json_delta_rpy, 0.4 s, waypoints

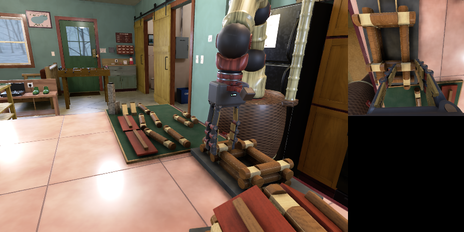R 602 226 80, -1 -3 -100, 92 -38 0, 54. Camera 1075 524 331, -66 -69 -30, -73 68 1

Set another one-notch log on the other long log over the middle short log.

{"arm": {"position": {"x": 0.3, "y": 0.2, "z": -3.0}, "rotation": {"roll": 0.2, "pitch": -0.7, "yaw": 0.0}, "grip": 0.34}}
